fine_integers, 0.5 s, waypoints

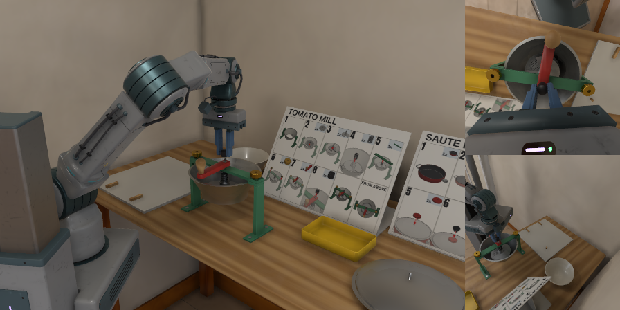R 315 -341 214, 0 0 -100, 36 93 0, 21. Camera -849 -505 656, 93 11 -36, 12 -99 0
31532,-34054,21444,5716,30863,-33,2052

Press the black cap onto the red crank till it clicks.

31601,-34067,20990,5590,30907,93,0
